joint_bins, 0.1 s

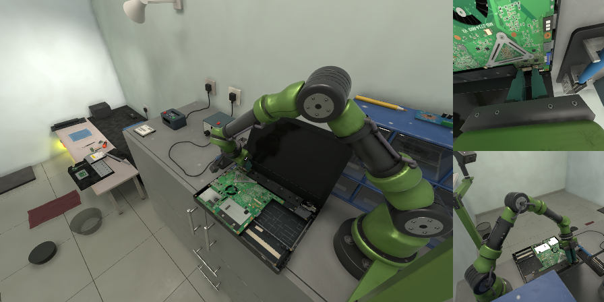R joints -33 44 -16 93 -42 68 98, 439 56 40, 1 -53 -85, 99 12 -6, 17. Camera 48 448 557, 62 -47 -63, -61 -79 0

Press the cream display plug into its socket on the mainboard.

127 126 128 131 128 123 132 42
